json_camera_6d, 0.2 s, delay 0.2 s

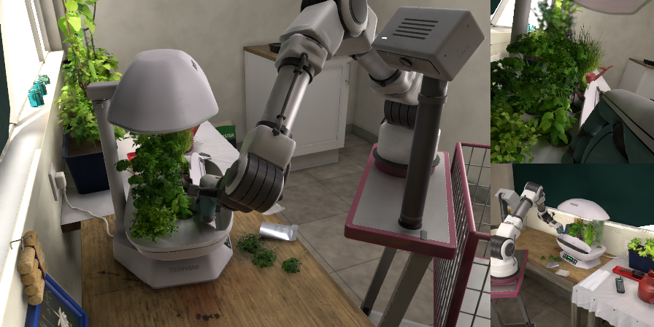R -94 110 783, -38 75 55, -14 -63 76, 0, tips 21 45 80, 17 48 125, 6 43 74, -10 40 66. Camera 588, -3 -91 -42
{"arm": {"position": [-0.094, 0.110, 0.783], "rotation": [-0.915, -0.208, -0.345, -0.144, -0.632, 0.762], "gripper": 0.000, "thumb": [0.021, 0.045, 0.080], "index": [0.017, 0.048, 0.125], "middle": [0.006, 0.043, 0.074], "ring": [-0.010, 0.040, 0.066]}}

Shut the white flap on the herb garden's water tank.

{"arm": {"position": [-0.060, 0.097, 0.783], "rotation": [-0.915, -0.209, -0.346, -0.144, -0.631, 0.763], "gripper": 0.000, "thumb": [0.022, 0.044, 0.080], "index": [0.017, 0.048, 0.124], "middle": [0.007, 0.043, 0.075], "ring": [-0.010, 0.040, 0.066]}}
